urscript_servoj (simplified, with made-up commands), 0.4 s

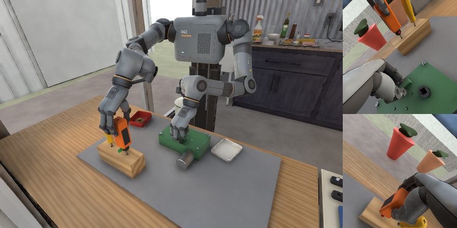R joints 77 21 -63 52 45 -69 60, 784 -48 204, -1 1 -100, 99 -17 -1, 36, tips 16 20 123, 26 73 125, 6 73 125, -14 43 56. L joints 28 20 -30 98 19 -80 26, 613 99 81, -8 2 -100, -96 25 8, 6, tips 18 -36 124, 25 -60 124, 6 -58 124, -13 -38 60. Torso joints 668. Camera 1143 325 548, -76 -38 -53, -42 91 -4
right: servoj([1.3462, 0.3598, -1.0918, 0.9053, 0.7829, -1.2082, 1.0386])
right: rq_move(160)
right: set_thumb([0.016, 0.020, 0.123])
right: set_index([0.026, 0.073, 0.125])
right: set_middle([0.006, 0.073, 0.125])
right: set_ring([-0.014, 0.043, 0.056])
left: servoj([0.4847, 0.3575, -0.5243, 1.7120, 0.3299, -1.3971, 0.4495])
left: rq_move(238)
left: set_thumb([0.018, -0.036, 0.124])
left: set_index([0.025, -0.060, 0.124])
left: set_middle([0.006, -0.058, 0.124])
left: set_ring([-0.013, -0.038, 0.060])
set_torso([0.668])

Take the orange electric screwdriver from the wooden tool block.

right: servoj([1.3816, 0.3771, -1.0612, 0.9272, 0.7995, -1.2591, 1.0193])
right: rq_move(199)
right: set_thumb([0.020, 0.051, 0.114])
right: set_index([0.025, 0.056, 0.121])
right: set_middle([0.006, 0.057, 0.119])
right: set_ring([-0.013, 0.043, 0.056])
left: servoj([0.4864, 0.3575, -0.5236, 1.7138, 0.3317, -1.4027, 0.4496])
left: rq_move(223)
left: set_thumb([0.018, -0.033, 0.124])
left: set_index([0.025, -0.063, 0.124])
left: set_middle([0.006, -0.060, 0.124])
left: set_ring([-0.013, -0.038, 0.059])
